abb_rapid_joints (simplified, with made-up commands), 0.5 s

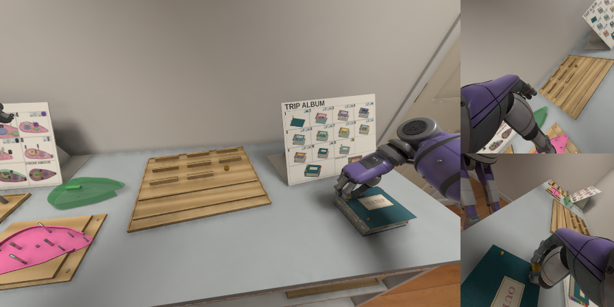R joints 98 42 -55 52 102 -100 -96, 560 -292 62, 0 0 -100, -26 96 0, 13, tips 16 33 123, 23 62 124, 6 61 124, -10 40 63. L joints 98 119 -23 125 116 -85 21, 290 380 362, 0 0 -100, -100 0 0, 96, tips 15 12 123, 21 -106 124, 4 -106 125, -13 -107 122. Torso joints 379. Base. Head 9 36. Camera 188 14 453, 79 13 -59, 16 -99 0
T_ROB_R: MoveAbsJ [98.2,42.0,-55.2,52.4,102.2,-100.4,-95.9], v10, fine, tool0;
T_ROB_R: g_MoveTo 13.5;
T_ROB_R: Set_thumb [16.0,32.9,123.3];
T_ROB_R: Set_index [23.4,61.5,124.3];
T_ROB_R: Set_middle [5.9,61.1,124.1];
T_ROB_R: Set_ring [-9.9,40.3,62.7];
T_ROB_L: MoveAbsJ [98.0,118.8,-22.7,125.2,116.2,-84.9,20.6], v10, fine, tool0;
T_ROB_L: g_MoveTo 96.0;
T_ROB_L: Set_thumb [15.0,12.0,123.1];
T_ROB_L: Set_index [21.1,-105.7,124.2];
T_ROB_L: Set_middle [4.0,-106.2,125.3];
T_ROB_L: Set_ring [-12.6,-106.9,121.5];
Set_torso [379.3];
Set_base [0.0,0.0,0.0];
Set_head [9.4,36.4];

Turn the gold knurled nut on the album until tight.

T_ROB_R: MoveAbsJ [93.1,48.3,-51.8,63.9,102.6,-90.1,-78.9], v100, fine, tool0;
T_ROB_R: g_MoveTo 0.0;
T_ROB_R: Set_thumb [16.8,55.2,114.9];
T_ROB_R: Set_index [21.6,49.3,120.1];
T_ROB_R: Set_middle [6.0,49.9,119.6];
T_ROB_R: Set_ring [-9.9,41.5,57.2];
T_ROB_L: MoveAbsJ [98.2,118.9,-22.8,125.2,116.3,-84.9,20.6], v10, fine, tool0;
Set_base [0.1,-0.1,0.0];
Set_head [9.3,36.4];
